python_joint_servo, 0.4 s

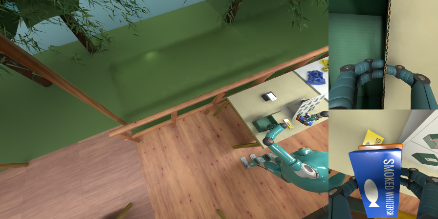R joints 120 94 -113 110 -76 70 -85, 433 -384 128, -1 0 -100, 48 -88 -1, 56, tips 0 -38 138, 12 35 136, -12 36 137. L joints 89 37 -71 95 -100 80 -103, 465 -3 39, 1 -14 -99, -100 -2 0, 0, tips 0 10 129, 12 -5 130, -12 -5 130. Torso joints 447. Base. Camera 569 1366 1616, 38 -6 -92, -31 -95 -7
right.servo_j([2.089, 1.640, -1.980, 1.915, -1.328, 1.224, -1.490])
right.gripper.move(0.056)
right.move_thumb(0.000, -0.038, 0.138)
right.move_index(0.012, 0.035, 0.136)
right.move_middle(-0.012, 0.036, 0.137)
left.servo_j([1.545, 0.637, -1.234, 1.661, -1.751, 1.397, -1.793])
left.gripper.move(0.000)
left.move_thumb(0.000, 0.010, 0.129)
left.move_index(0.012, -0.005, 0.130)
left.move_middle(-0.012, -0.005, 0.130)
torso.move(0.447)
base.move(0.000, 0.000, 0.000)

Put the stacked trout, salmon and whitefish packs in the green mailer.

right.servo_j([2.113, 1.479, -1.971, 1.884, -1.288, 1.199, -1.687])
right.gripper.move(0.041)
right.move_thumb(0.000, -0.027, 0.136)
right.move_index(0.012, 0.028, 0.134)
right.move_middle(-0.012, 0.029, 0.136)
left.servo_j([1.551, 0.625, -1.233, 1.641, -1.750, 1.399, -1.781])
left.move_thumb(0.000, 0.004, 0.125)
left.move_index(0.012, 0.000, 0.127)
left.move_middle(-0.012, 0.000, 0.127)
